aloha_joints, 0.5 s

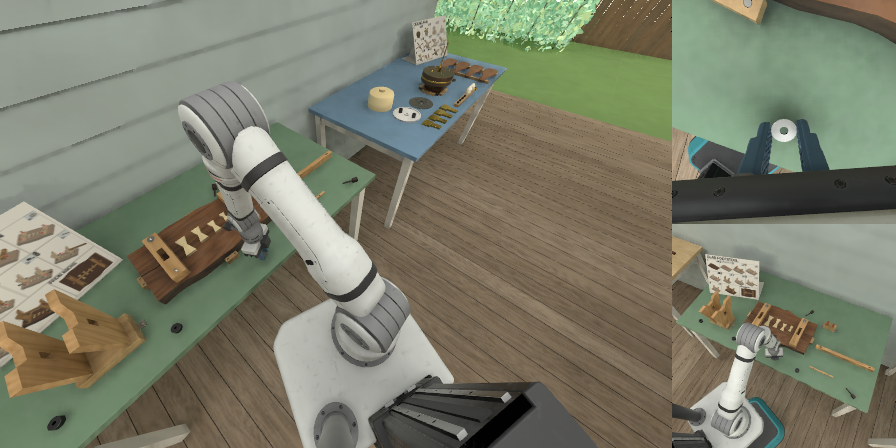R joints -23 43 120 -1 17 -29, 473 174 29, 0 0 -100, 79 -61 0, 25. Torso joints 535. Base. Camera -11 117 777, 52 -27 -81, -46 -89 0
[-0.400, 0.746, 2.090, -0.009, 0.303, -0.502, 0.23, 0.535, 0.000, 0.000, 0.000]

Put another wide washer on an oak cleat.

[-0.330, 0.670, 1.852, -0.004, 0.614, -0.579, 0.00, 0.535, 0.000, 0.000, 0.000]
